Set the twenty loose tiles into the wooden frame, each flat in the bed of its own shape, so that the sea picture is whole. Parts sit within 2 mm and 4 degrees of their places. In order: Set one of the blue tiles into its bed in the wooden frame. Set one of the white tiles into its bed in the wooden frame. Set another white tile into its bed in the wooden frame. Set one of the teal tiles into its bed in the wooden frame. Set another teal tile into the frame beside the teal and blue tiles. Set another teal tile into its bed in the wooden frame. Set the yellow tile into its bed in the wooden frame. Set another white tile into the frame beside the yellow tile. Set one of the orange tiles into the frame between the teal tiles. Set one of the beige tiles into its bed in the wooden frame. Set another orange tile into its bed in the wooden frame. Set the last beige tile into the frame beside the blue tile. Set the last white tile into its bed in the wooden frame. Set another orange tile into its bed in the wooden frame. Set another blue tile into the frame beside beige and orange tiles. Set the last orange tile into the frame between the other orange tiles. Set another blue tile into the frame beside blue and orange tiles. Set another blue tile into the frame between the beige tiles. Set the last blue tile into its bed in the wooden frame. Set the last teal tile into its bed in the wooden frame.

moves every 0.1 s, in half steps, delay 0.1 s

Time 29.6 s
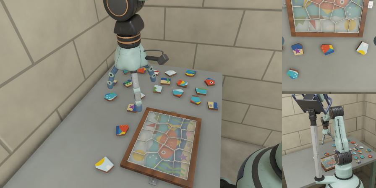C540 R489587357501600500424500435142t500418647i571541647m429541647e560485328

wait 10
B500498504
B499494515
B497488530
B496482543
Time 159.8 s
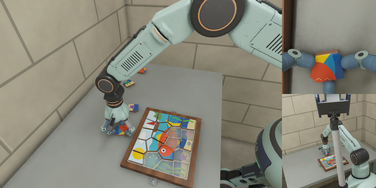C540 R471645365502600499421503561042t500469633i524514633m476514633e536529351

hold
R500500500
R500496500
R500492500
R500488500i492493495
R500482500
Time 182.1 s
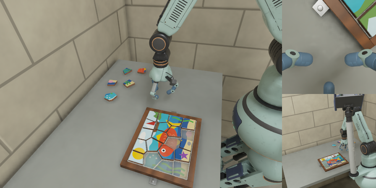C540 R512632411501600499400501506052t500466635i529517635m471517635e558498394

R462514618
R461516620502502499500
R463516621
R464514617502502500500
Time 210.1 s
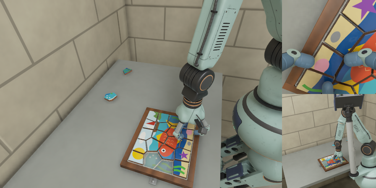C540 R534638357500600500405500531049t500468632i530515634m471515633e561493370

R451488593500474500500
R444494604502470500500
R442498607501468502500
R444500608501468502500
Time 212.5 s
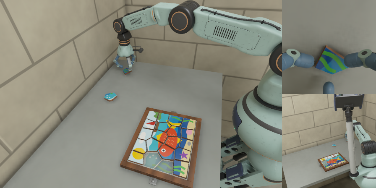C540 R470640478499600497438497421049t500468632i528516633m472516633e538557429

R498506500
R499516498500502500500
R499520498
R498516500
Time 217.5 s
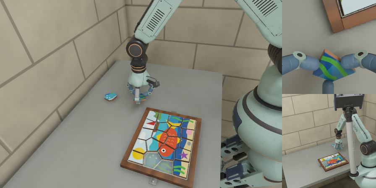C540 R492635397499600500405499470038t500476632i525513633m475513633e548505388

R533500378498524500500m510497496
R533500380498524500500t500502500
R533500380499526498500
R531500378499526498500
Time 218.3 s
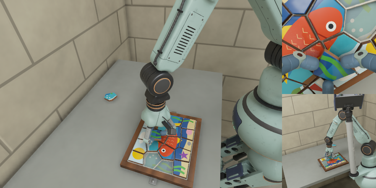C540 R507635344500600501400499507037t500476632i525513633m476512633e552501362

R531506386499524498500
R525506413499518498500
R515504446498512500500
R506502477
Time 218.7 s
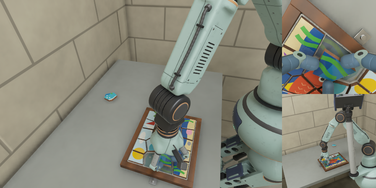C540 R512637325500600501402500521037t500476632i525513633m476512633e553503352

R501500494498502500500
hold
R500500500498500500500
hold
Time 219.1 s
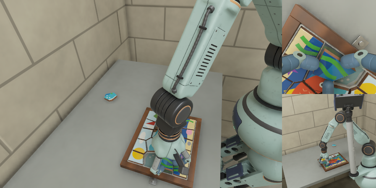C540 R512637324500600500402500522037t500476632i525513633m476512633e553503352

hold
R500506500500502500500i490498495
R500510500500504500500
R498514500
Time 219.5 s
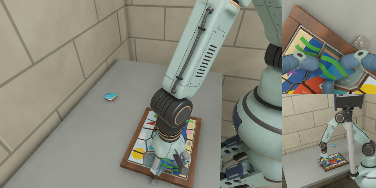C540 R512638324501600500403501523037t500476632i525513633m475512633e552503352

R498514500m510498495
R500512500
R500508500
R500506502
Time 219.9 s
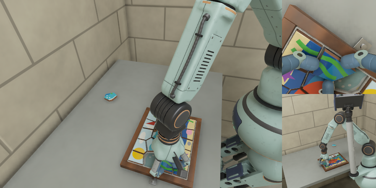C540 R512640324500600500403501524037t500476632i525513633m475512633e551505351

R500506502i493498497m508498497
Rt500501500i497499499m503499499
Rt500499500i501501500m499501501
Rt500496500i503502500m497502501
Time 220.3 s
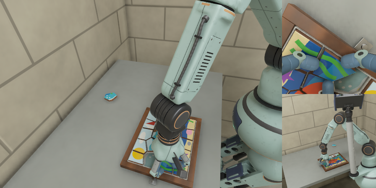C540 R512641324500600500403500524038t500476632i525513633m476512632e550505351

Rm496502501
Ri502501500
Rm496502501
Rt500498501m496502501
Rm496503502
Rm496503502
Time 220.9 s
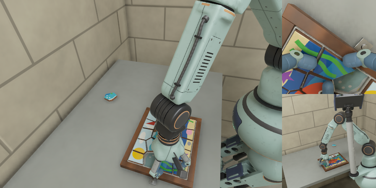C540 R512641324500600500403500524044t500472632i528514633m473514632e550505351

Rm496502502
Rm496502502
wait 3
Rt500499500m497502502
hold
Rt500499500
Rm497501502
Rt500501500
R500498500t500501500
R500490500t500499500i501501500m496502504
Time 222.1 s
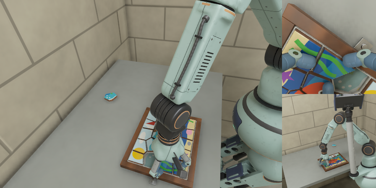C540 R512641324500600500403500524046t500471632i528514633m471515632e551505351

R496484509500508500500t500495505i504503505m492505508
R486478525500518500500t500494505m497503505
R467480552500534500500t500495504i503503504m501501502
R448486580500552498500
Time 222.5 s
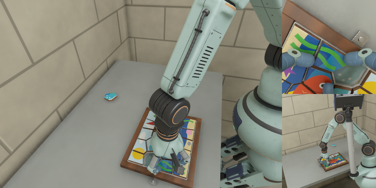C540 R510637328500600500406500533058t500466637i531517637m465519639e551503355

R438494596499564498500
R437498600498568500500
R439500601500566500500
R440500599500566500500t500499500
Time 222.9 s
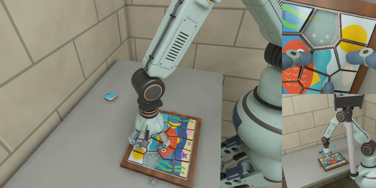C540 R496636349501600498432502573057t500465637i532518638m468518639e547505367

R438500598500566500500t500499501
R437500600500566500500
R438500598500566500500
R437500600500568500500
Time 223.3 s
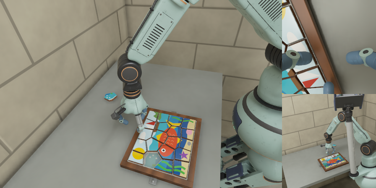C540 R483636370501600497476503597058t500464638i532518638m468518639e541511377

R440500599500566500500
R439502601500566502500
R437504600500566502500
R437508600500566502500
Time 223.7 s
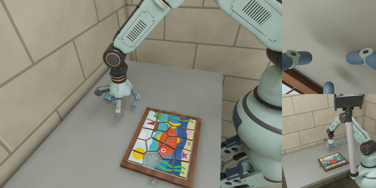C540 R469636392500600496527504596058t500464638i532518638m468518639e536520388

R438510598500566502500
R440512597500566502500
R453510577500552502500
R467508552500534502500
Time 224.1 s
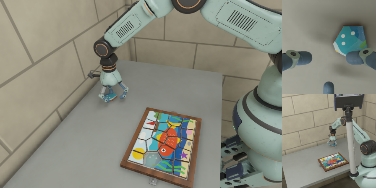C540 R456638414497600496569505572058t500464638i532518638m468518639e530534398

R484504525501516502500
hold
hold
R500500498500500500500
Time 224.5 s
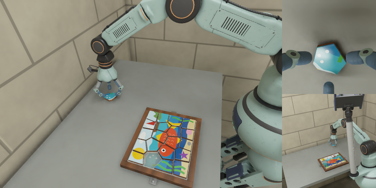C540 R453639418496600496577505564058t500464638i532518638m468518639e529536399

hold
hold
R500508500
R498516500500498500500
R498522500
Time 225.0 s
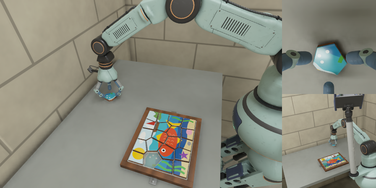C540 R453640418496600496577505564058t500464638i532518638m468518639e529537399

R499522498500498500500
R500518498
R500512500
R500508500
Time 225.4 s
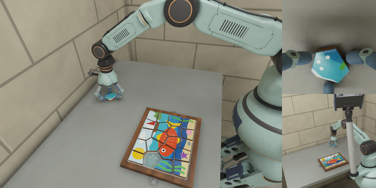C540 R453644418496600496576505565058t500464638i532518638m468518639e528540399

hold
hold
Rt500503497i496498495m505498494
Rt500505494
Ri496498496m504498495
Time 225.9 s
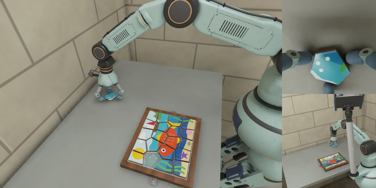C540 R453645418496600496576505565053t500465637i530517636m470517636e528540399

Rt500502497i496498498m504498498
Ri496498499m504498499
Rt500501500m504497500
Ri500500499m499500500
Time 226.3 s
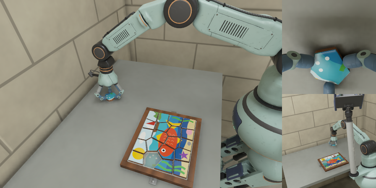C540 R453645418496600496576505565046t500468633i526515633m474515633e528540399

Rt500501502i497498499m503498499
Rt500503501i494497497m506497497
Rt500504500i493496497m507496497
Rt500503499i495497498m505497497
Rt500504499m506497497
Ri494496498m507497497
Rt500505498
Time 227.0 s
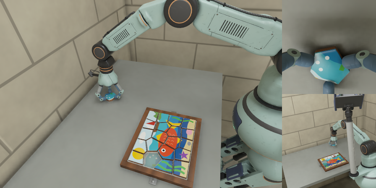C540 R453645418496600496576506565045t500468635i526515632m474515633e528540399

hold
R500498500
R500486500
R500470498500496500500
R507460489500486500500
R514460477500472500500
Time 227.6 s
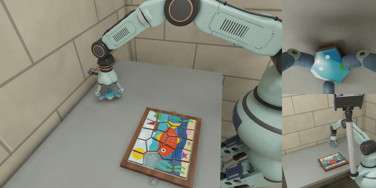C540 R453640418496600496574506567045t500468635i526515633m475514633e529536398

R522470458500450500500
R530480443502432499500
R533490438502424499500
R532496436500422500500
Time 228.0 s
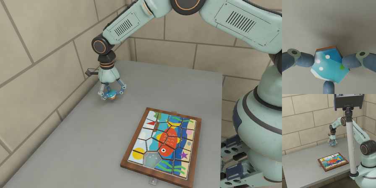C540 R458635408498600496542505591045t500468635i526515633m475514633e533527393

R534500436500422500500
R533500438500424498500
R534500436500424498500
R534498436500424500500
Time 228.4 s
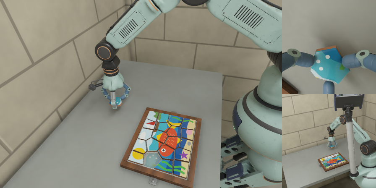C540 R466635394501600496484504599045t500468635i526515633m475514633e535520386

R533500438500424500500
R533500438500424500500
R534500436500424500500
R534498436500424498500
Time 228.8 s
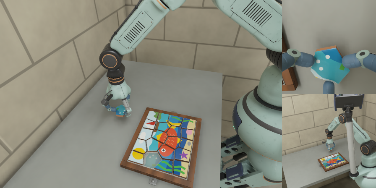C540 R473635380502600497433504574045t500468635i526515633m475514633e538515379

R534498436500422498500
R534500436500422500500
R534500436498422500500
R534500436498424500500
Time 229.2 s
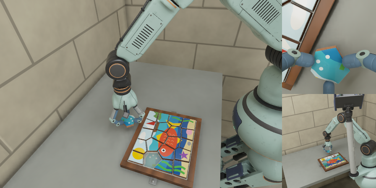C540 R481635366504600499403504524045t500468635i526515633m475514633e541511372

R534500436500424500500
R534500436500424500500
R534500436500424500500
R533500438500424500500
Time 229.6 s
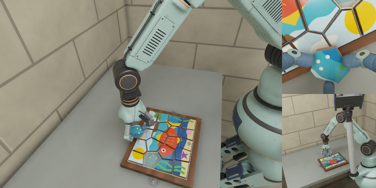C540 R488635352503600501406504467045t500468635i526515633m475514633e544508365

R534502436500422498500
R534504436500424498500
R536506437498424500500
R532506442498430500500t500506497i494496498m505497498
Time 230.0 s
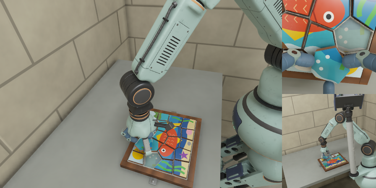C540 R496635338503600503441504420045t500468635i526515633m475514633e547507358

R522504460500450500500
R512504476500472500500
R505502489498488500500
hold
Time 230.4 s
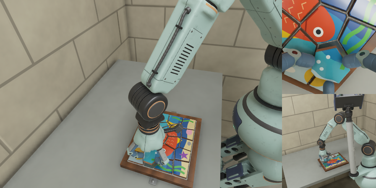C540 R500636330501600503470504405045t500469634i526515634m474514633e548507354

hold
R500504502498500501500
R499510504496498501500t500504498i493495496m507498498
R501514504496498501500
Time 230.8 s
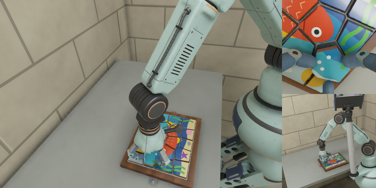C540 R500637330501600502471502404044t500469634i526515634m474514633e547507355

R500514502
R500512500
R500508500
R500506500
